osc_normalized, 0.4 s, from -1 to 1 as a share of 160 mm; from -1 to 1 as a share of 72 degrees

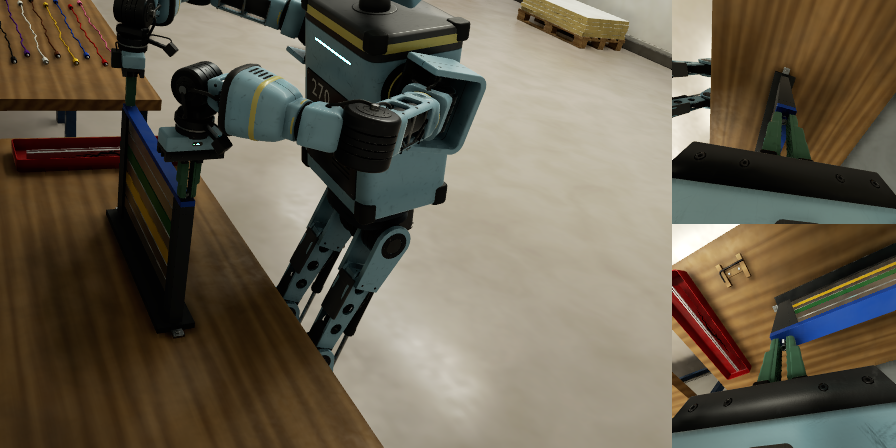R 499 -212 323, -1 0 -100, 17 99 0, 9. L 498 221 322, 0 -1 -100, 100 7 0, 9. Base. Camera 889 1297 946, -49 -72 -49, -87 46 20

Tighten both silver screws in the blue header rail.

[0.002, -0.004, -0.001, -0.006, 0.000, -0.619, 1.00, 0.000, 0.000, 0.000, 0.004, -0.008, -0.685, 1.00, 0.000, 0.000, 0.000]
